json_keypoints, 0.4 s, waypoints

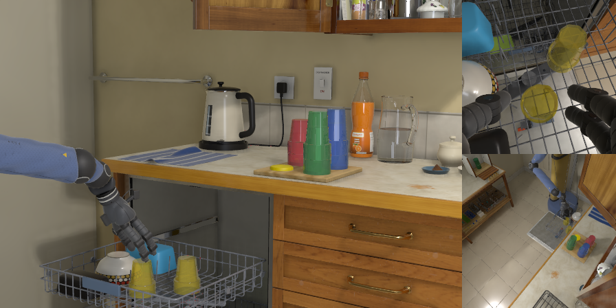R 493 -532 135, 49 -8 -87, -15 -99 0, 71, tips 0 -48 176, 15 46 178, -15 46 178. Base. Camera -793 -2106 694, 72 68 -14, 69 -73 1
{"arm": {"points": [434.0, -522.4, 239.5, 499.5, -486.8, 135.0, 485.7, -577.0, 135.5], "thumb": [0.0, -47.7, 176.3], "index": [15.2, 45.9, 178.0], "middle": [-15.2, 46.2, 177.8]}, "base": [0.0, 0.0, 0.000]}

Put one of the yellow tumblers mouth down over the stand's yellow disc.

{"arm": {"points": [435.3, -523.3, 196.8, 499.2, -499.5, 92.3, 488.8, -566.5, 92.7], "thumb": [0.0, -34.3, 176.3], "index": [15.2, 33.4, 178.0], "middle": [-15.2, 33.6, 177.8]}}
